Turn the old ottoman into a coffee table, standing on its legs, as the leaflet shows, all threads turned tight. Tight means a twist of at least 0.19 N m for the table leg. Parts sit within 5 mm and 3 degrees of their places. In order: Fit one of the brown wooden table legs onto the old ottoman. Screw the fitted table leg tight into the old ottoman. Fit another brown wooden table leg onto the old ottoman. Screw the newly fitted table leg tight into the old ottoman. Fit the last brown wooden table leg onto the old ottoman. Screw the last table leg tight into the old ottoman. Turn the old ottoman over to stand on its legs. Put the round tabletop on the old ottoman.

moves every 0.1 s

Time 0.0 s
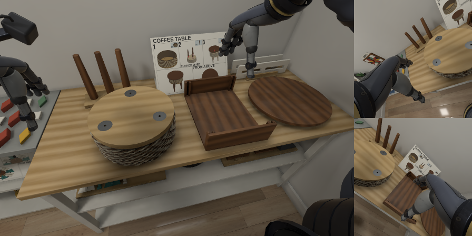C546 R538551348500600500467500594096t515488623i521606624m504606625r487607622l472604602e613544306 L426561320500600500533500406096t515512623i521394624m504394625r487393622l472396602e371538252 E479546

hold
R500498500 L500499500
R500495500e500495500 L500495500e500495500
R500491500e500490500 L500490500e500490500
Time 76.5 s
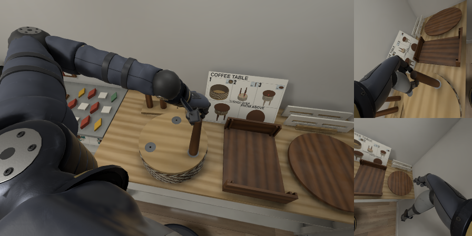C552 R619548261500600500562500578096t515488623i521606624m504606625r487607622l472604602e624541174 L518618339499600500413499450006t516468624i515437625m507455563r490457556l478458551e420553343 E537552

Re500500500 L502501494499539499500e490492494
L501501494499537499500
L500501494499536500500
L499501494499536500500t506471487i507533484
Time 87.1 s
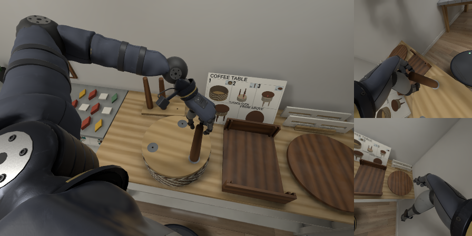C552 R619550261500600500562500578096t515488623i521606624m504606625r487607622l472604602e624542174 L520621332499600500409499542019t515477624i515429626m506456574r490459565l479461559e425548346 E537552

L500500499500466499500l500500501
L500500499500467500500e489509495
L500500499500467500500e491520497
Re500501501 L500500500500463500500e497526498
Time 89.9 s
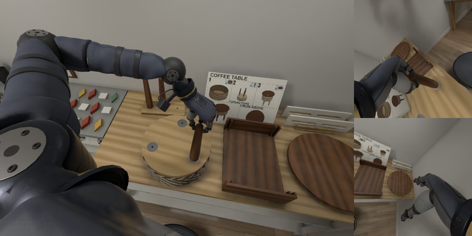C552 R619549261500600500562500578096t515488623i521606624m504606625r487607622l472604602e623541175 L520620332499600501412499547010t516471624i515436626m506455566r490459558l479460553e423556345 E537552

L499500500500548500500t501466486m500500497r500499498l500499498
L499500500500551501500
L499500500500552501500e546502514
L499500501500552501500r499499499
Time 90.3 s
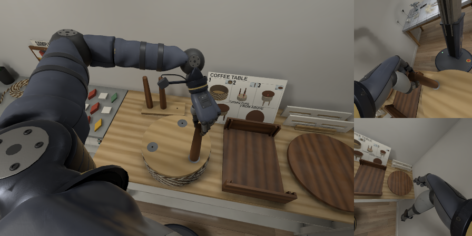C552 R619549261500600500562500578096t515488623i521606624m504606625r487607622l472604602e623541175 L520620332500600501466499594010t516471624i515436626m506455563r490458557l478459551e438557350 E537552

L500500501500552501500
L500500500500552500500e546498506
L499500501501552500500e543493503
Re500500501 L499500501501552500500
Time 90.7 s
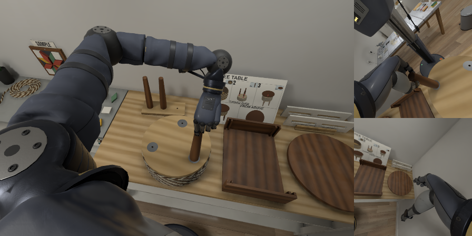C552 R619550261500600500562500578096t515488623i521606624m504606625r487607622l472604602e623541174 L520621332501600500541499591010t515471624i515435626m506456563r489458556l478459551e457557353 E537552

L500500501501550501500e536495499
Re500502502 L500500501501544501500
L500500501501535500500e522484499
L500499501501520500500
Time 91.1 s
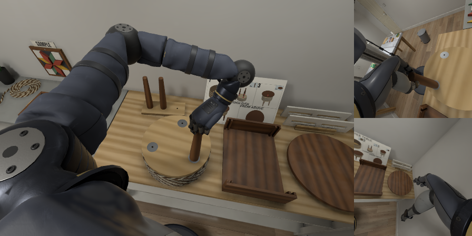C552 R619550261500600500562500578096t515488623i521606624m504606625r487607622l472604602e623541175 L520620332501600500588499548010t515471624i515436626m506456563r489458556l478459551e469554352 E537552

L500500501e506490499
L500500501500501500500e500497500
Le499498500
hold
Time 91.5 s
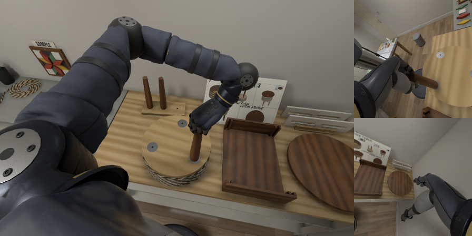C552 R619549261500600500562500578096t515488623i521606624m504606625r487607622l472604602e623541175 L520620332500600500591500542010t515471624i515436626m506456563r489458556l478459551e471551352 E537552

hold
L500500500501498500500t502472489i505530487r500499500
L500500500501495500500t501489497i502512497
L500500501500491499500t500501500i499499500r500501500
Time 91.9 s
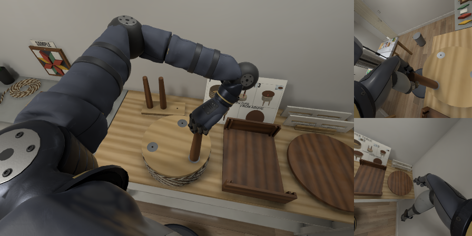C552 R619549261500600500562500578096t515488623i521606624m504606625r487607622l472604602e623541175 L520620332500600500590500543010t514471624i516435626m506456563r490457556l478459551e471551352 E537552

L500500501500485499500t500502500i498498500r500501500
L500500500500470500500t501503500i499497500
L500500500500456500500t501504500i500497500e474503502
L499500500500450500500t501505500i500496499m500502503r500501502l500501503
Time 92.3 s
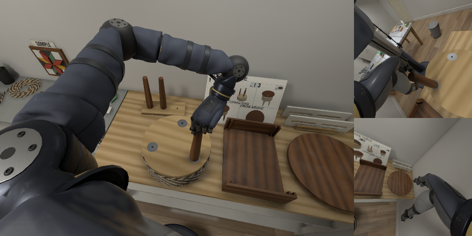C552 R619550261500600500562500578096t515488623i521606624m504606625r487607622l472604602e623541174 L520620332500600501564499577016t514475624i515431626m506456563r490458556l478459551e464553353 E537552

L499500500500449500500t501503500m500500506r500501506e461502500
L499501500500449499500i500499499m500500506r500500505l501503504
L499500500500449499500m500500506r500500503l501501504e455499496
L499499499500448499500i500501500m500500505r500500502
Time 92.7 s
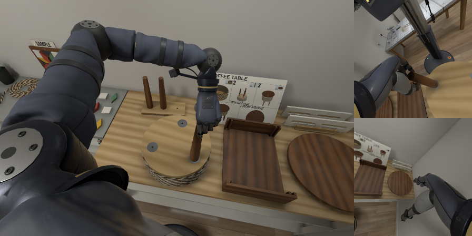C552 R619549261500600500562500578096t515488623i521606624m504606625r487607622l472604602e623541174 L520620332499600501493499600020t515477624i515429625m506456570r490459562l479461556e447553352 E537552

L500499499500448499500t500499500m500501504r500500502l500499503
L500500499500448499500m500500502r500500502l500500502e457497487
L499500499500450499500m500500502r500500502l500500502
L500499499500455499500r500500502
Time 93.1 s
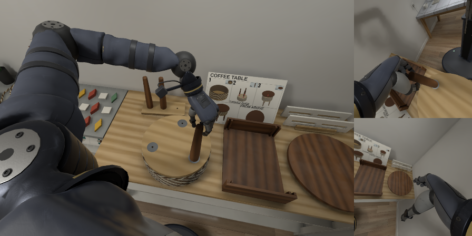C552 R619549261500600500562500578096t515488623i521606624m504606625r487607622l472604602e623541174 L520620332499600501432498574018t515477624i515429625m506457573r490459564l478461558e429552348 E537552

L500500499500460499500e476493489
L500500500500463499500r500501501
L500500499500465500500r500501501
Re500498500 L501499499499466500500e491508495
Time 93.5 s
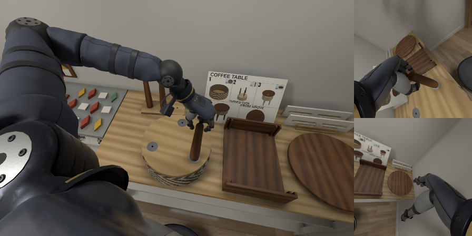C552 R619548261500600500562500578096t515488623i521606624m504606625r487607622l472604602e623541175 L520619332499600501402499517018t515477624i515429625m506457574r490460566l478461559e421549344 E537552

Re500498499 L500500499500465500500e493519497
L499501500500462500500e498524498
L500500500500460500500e506526502
L501499501501461499500e514524505
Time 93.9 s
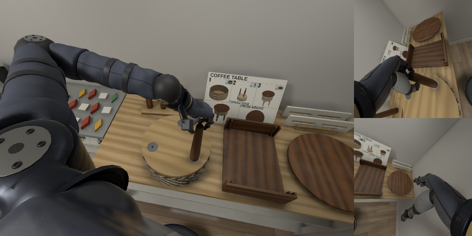C552 R619549261500600500562500578096t515488623i521606624m504606625r487607622l472604602e624541175 L520620332499600499407498463018t515477624i515429625m506457574r490460566l478461559e420559344 E537552

L502499501501466500500
L501500501500477500500
hold
hold
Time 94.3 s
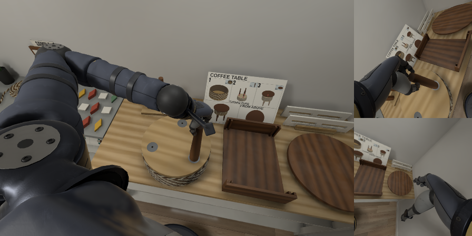C552 R619549261500600500562500578096t515488623i521606624m504606625r487607622l472604602e623541175 L520620332500600499425499434018t515477624i515429625m506457574r490460566l478461559e425564346 E537552

hold
hold
L500499499501501500500t500499500i500501500
L501499499501502500500t500490500i500510500
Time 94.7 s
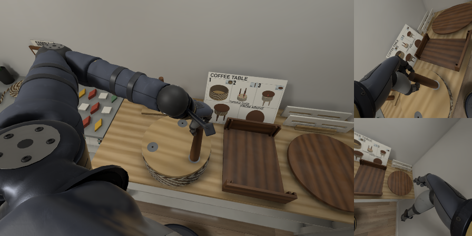C552 R619549261500600500562500578096t515488623i521606624m504606625r487607622l472604602e624541175 L520620332500600500425500434018t515476624i515429625m506457574r490460566l478461559e426564346 E537552

L501500499501504500500t500488500i501512500
L500500500500506500500t500497500i500505500
L499500500500508500500t501491497i501508497m500500499r500500499l501500499
L499501500500511500500t502478491i504521491m500500497r500500497l501500498
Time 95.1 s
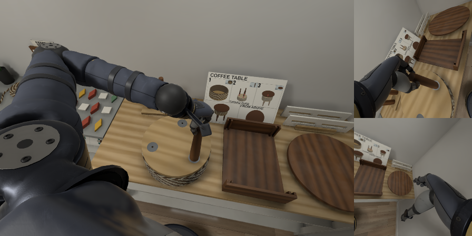C552 R619549261500600500562500578096t515488623i521606624m504606625r487607622l472604602e623541175 L520620332500600500419500441012t516473625i515434626m506457574r490460566l478461559e424563345 E537552

L500501500500523500500t503466485i506531485l501500497
L500500500500536501500t503468486m500500497r500500497e483487493
L499500499500540500500t503466486i506532485m500500497r500500497l501500498
L500500500500539499500t502467486m500500497r500500497l500500498
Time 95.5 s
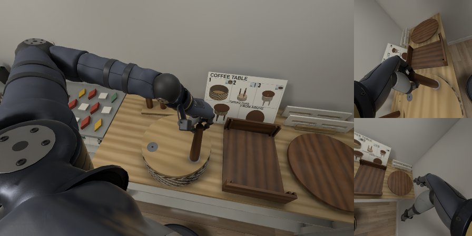C552 R619549261500600500562500578096t515488623i521606624m504606625r487607622l472604602e623541175 L520620332499600501402499482009t516470624i515435625m507457570r490460562l479460556e418559343 E537552

L500499500499537500500m500500497r500500497l500500498
L500499500499537500500
L500500500500538499500m500500497r500499497l500499498
L500500500500540499500e517500509
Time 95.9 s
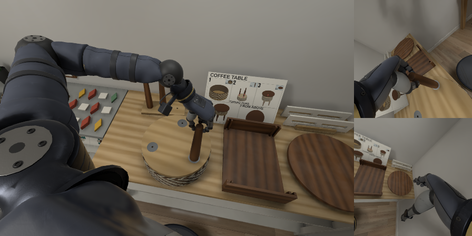C552 R619549261500600500562500578096t515488623i521606624m504606625r487607622l472604602e623541175 L520620332500600501407500536009t516471624i515435625m507457567r490460559l479460554e420558344 E537552

L500500500500545500500m500500497l500499498
L500500500500550501500
L500500500500552500500m500499498r500499499l500499498
L500500500500552500500e543504513
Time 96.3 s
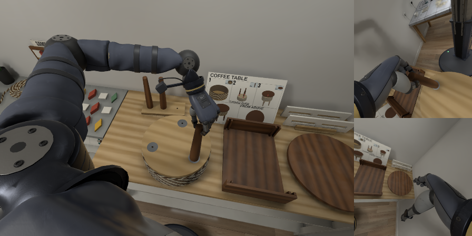C552 R619549261500600500562500578096t515488623i521606624m504606625r487607622l472604602e623541175 L520620332501600500453500588010t516471624i515435625m507456564r490459557l478459552e434561349 E537552

L500500500500551500500
L500500500500552501500m500499499r500499499
L500500500501552501500e545495506
L500500500501552500500e544489504
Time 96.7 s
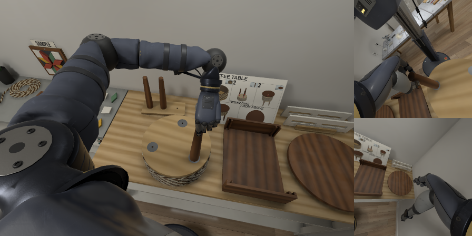C552 R619549261500600500562500578096t515488623i521606624m504606625r487607622l472604602e623541175 L520620332501600499518500598010t516471624i515435625m507455563r490458556l478458551e453560352 E537552

L499499500501552500500
L500499500501550501500e534488500
Re500499499 L500500500501542501500e530481499
L500499500501532501500e521478499
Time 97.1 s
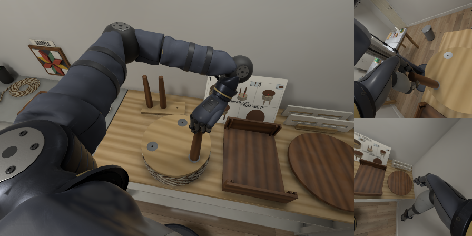C552 R619548261500600500562500578096t515488623i521606624m504606625r487607622l472604602e623541175 L520619332501600499583500556010t516471624i515435625m507455563r490458556l478458551e468554352 E537552

L499500500501518500500
hold
hold
hold
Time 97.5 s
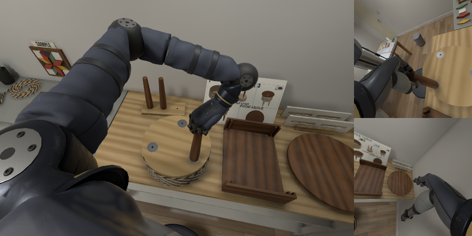C552 R619550261500600500562500578096t515488623i521606624m504606625r487607622l472604602e623542175 L520621332501600500591500542010t516471624i515435625m507455563r490458556l478458551e470553352 E537552

L500499500500498500500t500476491i504524491r500499500
L500499500500495500500t500493498i501507498r500499500
Re500501500 L500499500500491500500t500501500i500499500r500501500e497498500
L500500500500486500500t501502500i500498500r500501500
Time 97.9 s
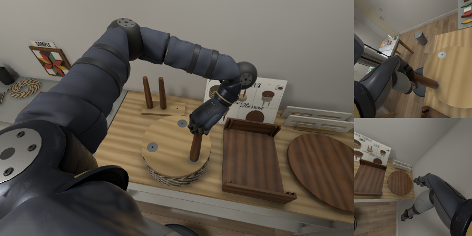C552 R619549261500600500562500578096t515488623i521606624m504606625r487607622l472604602e623541174 L520620332501600500587500548012t515472624i515434625m507455563r490457556l478458551e470552352 E537552

L500500500500471500500t501503500i500497500
L499500500500456500500t501503500i500497500e473503503
L499500500500450500500
L499500501500449500500t500503500i500499500m500501503r500501502l500501502e461502500
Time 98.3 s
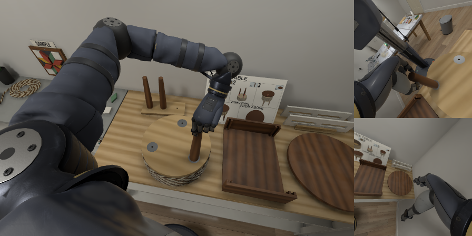C552 R619549261500600500562500578096t515488623i521606624m504606625r487607622l472604602e623541175 L520620332500600500556500583017t516475624i515431625m507455563r490458556l478458551e460553353 E537552

L499500500500449499500m500501506r500501504l500501503
L499499500500449499500t499501500l501502506e454500495
L499500499499449499500m499500506r500501506l500500504
L499500499500448499500m500500502l500500502e454497490
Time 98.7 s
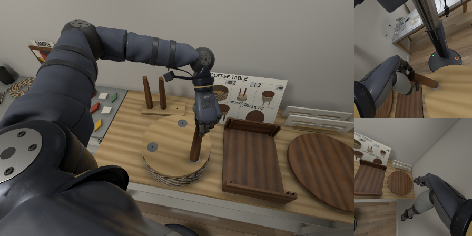C552 R619549261500600500562500578096t515488623i521606624m504606625r487607622l472604602e623541174 L520620332500600500474500597019t515477624i515430625m507456569r491460561l478460556e442553351 E537552

L499500499500448499500m500500502r500500504l500500502
L500499500500450499500m500500502r500500502l501501503
L500500500500455499500r499500502e469493487
L500500499500460500500m500500502
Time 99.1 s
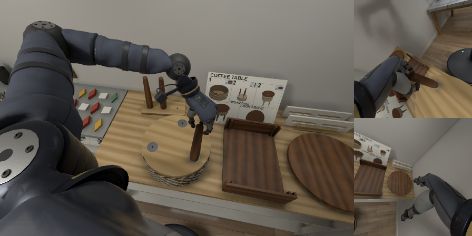C552 R619549261500600500562500578096t515488623i521606624m504606625r487607622l472604602e624541174 L520620332500600501416499555019t515477624i515430625m506456572r490460565l479461559e426551346 E537552

L500500499500463500500m500500502l500500501
L500500499500465500500
Re500500499 L501499499500466499500m500500502e490509495
Re500500501 L500500499500465500500e493519496
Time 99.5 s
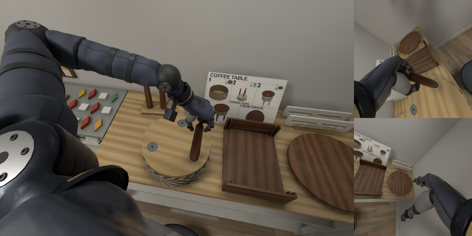C552 R619549261500600500562500578096t515488623i521606624m504606625r487607622l472604602e623541175 L520620332499600500400499505019t515477624i515430625m507456574r490460566l479461560e419551344 E537552

L499500500500462500500e498525498
L500500501501460500500e507527502
L501499501501461499500
L502499501501466499500
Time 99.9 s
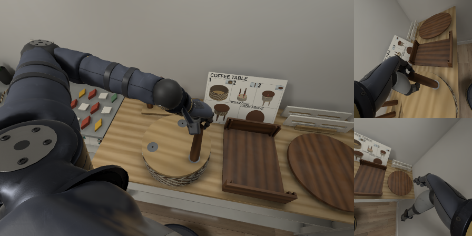C552 R619549261500600500562500578096t515488623i521606624m504606625r487607622l472604602e624541175 L520620332500600500413500451018t515477624i515430625m507457574r490460566l478461560e422561344 E537552

L502500501500477500500
L501500500
hold
hold
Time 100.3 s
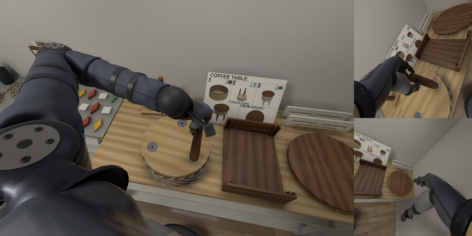C552 R619549261500600500562500578096t515488623i521606624m504606625r487607622l472604602e623541175 L520620332500600500425500434018t515477624i515430625m507457574r490460566l478461560e426564346 E537552

hold
hold
L500501500t500495500i500505500
L500501500500501500500t500489500i501511500
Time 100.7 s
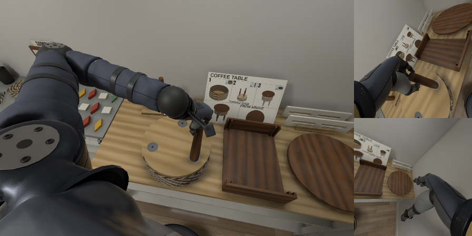C552 R619549261500600500562500578096t515488623i521606624m504606625r487607622l472604602e623541175 L520620332500600500425500434017t515476624i515431625m507457574r490460566l478461560e426564346 E537552

L500501500500504500500t500489500i501511500
L499500500500506500500t501493498i501507498m500500499r500500499l500500499
L499500500500508500500t502480493i503519493m500500497r500500497l500500497
L500501500500512500500t503469486i505530485l501500497
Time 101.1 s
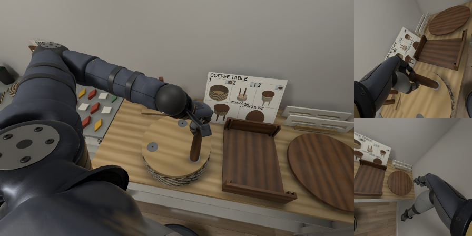C552 R619549261500600500562500578096t515488623i521606624m504606625r487607622l472604602e623541175 L520620332500600500420500441011t516472624i515434626m507456573r490460565l478461558e424563345 E537552

L500500500500524500500t503468486i506531485m500500497r500500497
L499500499500536500500t503466486i506533485m500500497r500500497l501499498
L499500499500540500500m500500497l501499498
L500500500500538500500t502467486m500500497r500500497l500499498
